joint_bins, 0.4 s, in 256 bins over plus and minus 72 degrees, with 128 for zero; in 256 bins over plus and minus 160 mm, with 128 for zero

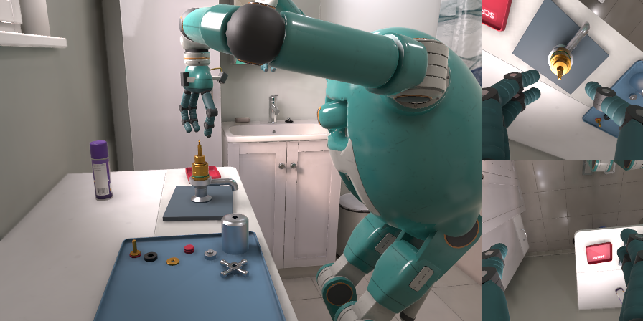R joints -59 105 124 124 -52 111 142, 275 -343 329, 0 0 -100, 0 100 0, 126, tips 0 -75 146, 12 74 147, -12 74 147. L joints 120 45 -72 94 -79 95 -162, 490 28 198, 0 0 -100, -53 85 0, 52, tips 0 35 145, 12 -34 147, -12 -34 146. Torso joints 400. Base. Camera 469 931 374, -8 -96 -28, -100 9 0

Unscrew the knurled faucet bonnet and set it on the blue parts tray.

128 128 128 128 128 128 128 255 128 128 128 128 128 128 128 128 128 127 127 129 127 127 128 117 106 128 128 128 128 128 128 128 128 128 128 128 128 128
